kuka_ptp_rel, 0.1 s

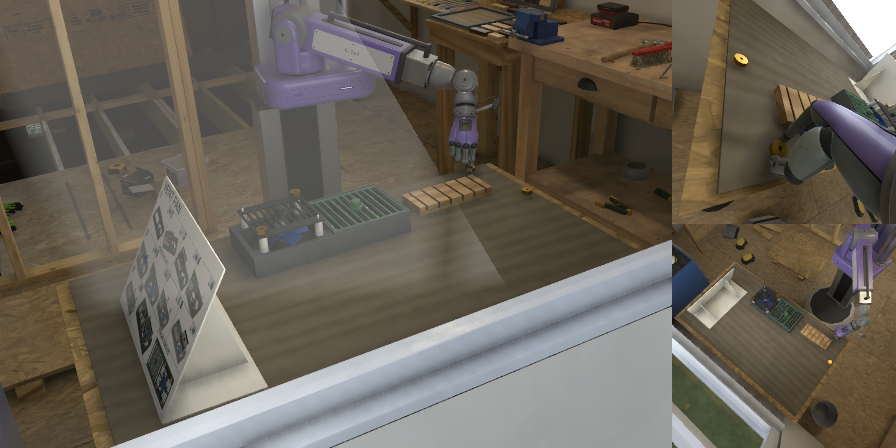R joints -49 75 55 -39 -69 86, 501 355 33, 0 0 -100, 90 -43 0, 4, tips 15 28 122, 16 63 122, 7 32 76, -8 29 69, -16 30 60. Torso joints 690. Base. Camera 2174 -436 870, -85 20 -48, 27 96 -7

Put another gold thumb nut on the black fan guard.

PTP_REL {A1 0.10, A2 2.67, A3 -5.1, A4 0.57, A5 -2.05, A6 -1.81}
GRIP(0.0)
SET_middle({middle_x 0.1, middle_y -0.4, middle_z -1.2})
SET_ring({ring_x 0.0, ring_y -0.3, ring_z -1.0})
